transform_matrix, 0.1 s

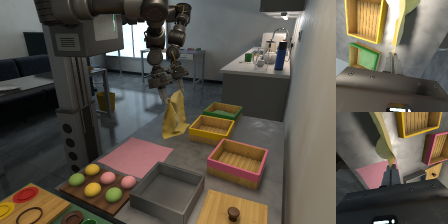R 438 -57 209, 26 -15 -95, 94 -18 29, 2. L 476 150 208, 26 -15 -95, -94 18 -28, 2. Base. Camera 712 -993 548, -25 89 -38, 96 26 -1
right matrix: 0.218 0.939 0.265 0.438 0.972 -0.183 -0.150 -0.057 -0.093 0.290 -0.953 0.209; gripper: 0.002
left matrix: -0.212 -0.942 0.259 0.476 -0.972 0.177 -0.153 0.150 0.098 -0.284 -0.954 0.208; gripper: 0.002
base: 0.000 0.000 0.000

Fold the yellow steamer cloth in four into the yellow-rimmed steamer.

right matrix: 0.217 0.942 0.256 0.420 0.972 -0.184 -0.149 -0.053 -0.094 0.281 -0.955 0.196; gripper: 0.000
left matrix: -0.212 -0.944 0.252 0.458 -0.972 0.177 -0.151 0.154 0.098 -0.277 -0.956 0.195; gripper: 0.000
